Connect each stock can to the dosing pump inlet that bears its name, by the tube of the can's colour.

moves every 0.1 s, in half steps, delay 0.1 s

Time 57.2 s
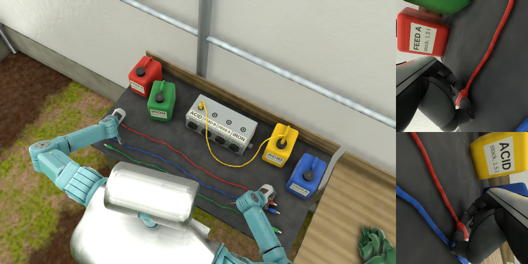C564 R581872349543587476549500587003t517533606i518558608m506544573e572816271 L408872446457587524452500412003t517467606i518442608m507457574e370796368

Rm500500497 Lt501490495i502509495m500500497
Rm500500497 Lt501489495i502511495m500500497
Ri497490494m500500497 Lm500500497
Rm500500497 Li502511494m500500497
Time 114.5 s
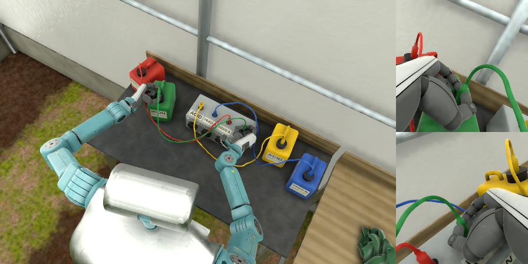C564 R553842424494541591600496509000t523537604i519558608m507545563e546817309 L465832456590541511509506401000t523463604i519442608m507455562e378801373

Rt500523485i505475481 Lt500475484
R503528497t499512494i502486493 L499532499t499478487i505524483m500500501
R501518499t499500500i500499500 L499520499t498490496i502512492m500501505
R501506501t499499500i499500500 L500510500t496504502i500498499m500501509
R501498501t499498500i499501500 L500502500t495508503i499494500m500499508
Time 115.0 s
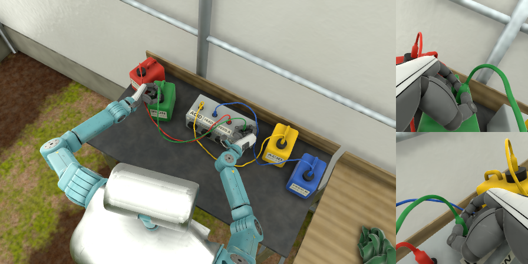C564 R553842423494542591600497508001t524536604i520559609m507545563e546817308 L465832456590543511509505401000t523463604i518442608m507456565e378801373

R503490503t499498500i499501499 L500498500t494509503i499493500m500500503
Rt500497501i500502499 Lt494507502i499493501m500500502
Rt498494501i499505499m500499504 L501496499t497503500i500498500m499500502
R500500500t496494502i499504500m500498507 Lt500499499m499501504
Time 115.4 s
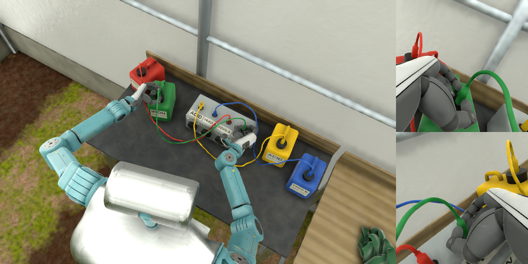C564 R554841424494542590600497508005t523533605i519561608m507545563e546817308 L465831456590543510510503401013t517472607i517434608m507456571e377801373

R500498500504500502500t494494502m500498508 L500498500499500496500t501498499
R499492499510500502500t497499501m500500506 L499492501499500490500i500501500
R500488497514500504500m500500504e507502493 L499488501500500484500
R500486497517500504500t500502500m500500503 L497486500500500482500
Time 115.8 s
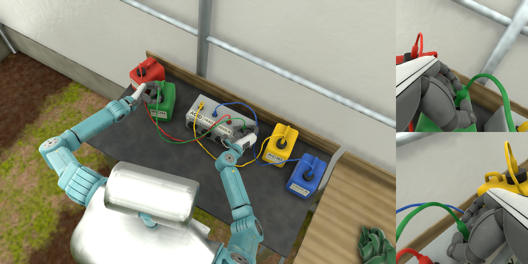C564 R554840424494538592600497508011t518528606i518565608m507543572e546818308 L465830456592539510510502400010t517471606i518435608m506457574e377800373

R500486497517500504500 L496486501498500483500
R500488497515500505500 L499488501498500483500
R501492499511500503500 L499490501499500487500
hold
